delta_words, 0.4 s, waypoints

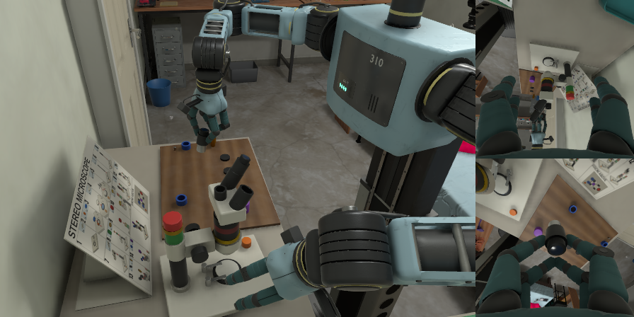R -69 488 786, -4 99 12, -73 -11 67, 24, tips 18 -18 130, 19 22 132, -19 5 126, -19 -5 125. L 63 464 338, -25 84 48, -89 0 -46, 112, tips 19 66 131, 19 -66 131, -19 -66 131, -19 66 131. Base. Camera 811, 1 59 81, 100 -1 0

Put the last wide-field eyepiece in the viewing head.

R left 11 up 55 near 93 tipnear 3 cw 5 tipleft 5 close 15t500530483i500452465m500472478r500528478 L right 0 tipaway 0 B500500500
